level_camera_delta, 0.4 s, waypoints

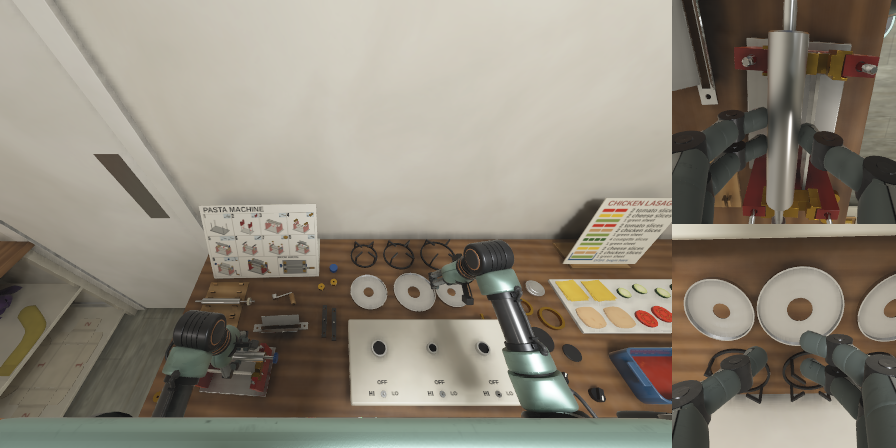R 330 651 326, 0 97 23, -100 1 -3, 24, tips 0 -21 146, 12 20 147, -12 20 147. L -267 714 139, 0 100 0, -5 0 -100, 18, tips 0 17 144, 12 -18 146, -12 -17 146. Base. Head 0 49. Camera 844, 0 76 65, 100 0 0

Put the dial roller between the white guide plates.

R500500500500500500499t500500500i500500500m500500500 L470508500500501500485t500466480i500529486m500529486 B500500500 E500500
